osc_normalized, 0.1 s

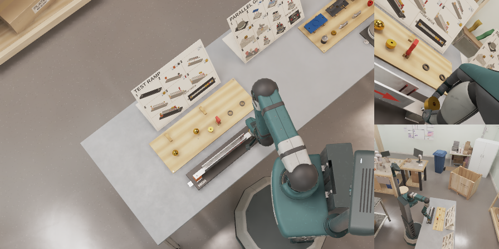R 185 -347 84, -2 -1 -100, 33 -94 0, 13, tips 15 27 124, 15 64 125, 7 45 62. Base. Camera 360 371 2363, 6 -32 -95, -100 5 -8

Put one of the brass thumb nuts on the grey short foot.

[0.001, -0.003, -0.011, 0.000, 0.000, 0.000, 1.00, 0.000, 0.000, 0.000, 0.000, 0.000, 0.000, 0.000, 0.000, 0.000, 0.000, 0.000, 0.000]
